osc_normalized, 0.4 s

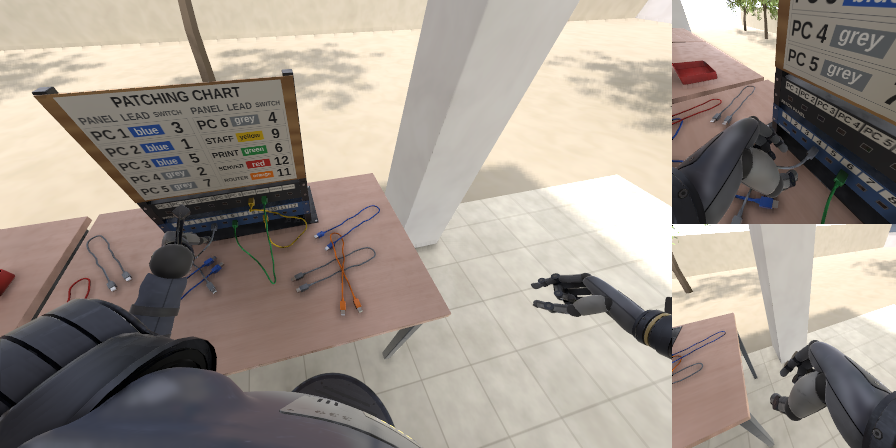R 449 -335 991, 9 64 -77, 99 -14 0, 17, tips 15 25 124, 15 69 126, 6 43 74, -10 40 66, -22 39 60. L 375 532 928, 67 7 -74, 10 -100 0, 17, tips 15 -24 124, 15 -69 125, 6 -43 73, -10 -41 66, -22 -40 59. Base. Head 18 50. Camera 123 24 1461, 61 20 -76, 31 -95 0

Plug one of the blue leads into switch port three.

[0.000, 0.000, 0.000, 0.000, 0.000, 0.000, 0.66, 0.000, 0.000, 0.000, 0.000, 0.000, 0.000, 0.000, 0.000, 0.000, 0.000, 0.000, 0.000, 0.000, 0.000, 0.000, -0.249, 0.020, -0.015, -0.005, -0.023, -0.474, 0.64, 0.000, 0.000, 0.000, 0.000, 0.000, 0.000, 0.000, 0.000, 0.000, 0.000, 0.000, 0.000, 0.000, 0.000, 0.000, 0.000, 0.000, 0.000, 0.000, 0.000]
